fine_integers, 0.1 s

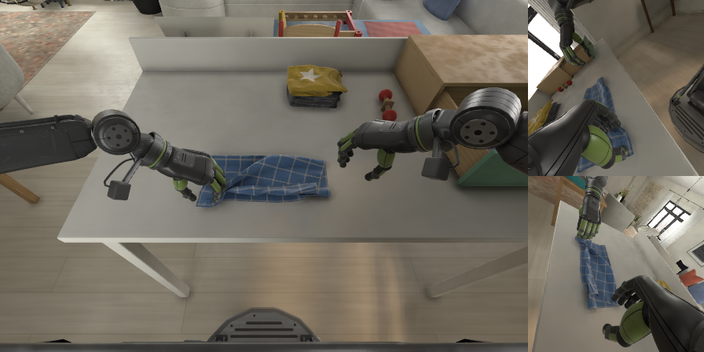R 417 -198 964, 5 5 -100, 61 79 7, 42, tips 15 18 125, 21 75 125, 4 76 125, -13 76 122, -27 78 109. L 388 137 896, 0 -1 -100, -7 100 -1, 34, tips 15 -22 125, 21 -71 126, 4 -72 125, -13 -72 121, -28 -74 109. Base. Head 0 54. Camera 95 0 1378, 59 0 -81, 0 -100 0
41652,-19761,96429,10079,29459,1013,4241,1534,1793,12452,2111,7505,12533,394,7564,12481,-1253,7592,12164,-2708,7812,10898,38846,13680,89606,-1110,31360,-202,3421,1463,-2235,12464,2101,-7139,12576,431,-7173,12539,-1277,-7190,12126,-2764,-7377,10936,0,0,0,-5,9415

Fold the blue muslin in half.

41667,-19731,96424,10079,29460,1012,4237,1539,1784,12437,2107,7505,12531,399,7586,12546,-1214,7582,12133,-2709,7828,10897,39172,13505,88215,-1105,31366,-197,3427,1480,-2236,12469,2150,-7175,12580,435,-7170,12539,-1274,-7211,12111,-2741,-7303,10959,10,9,-1,0,9411
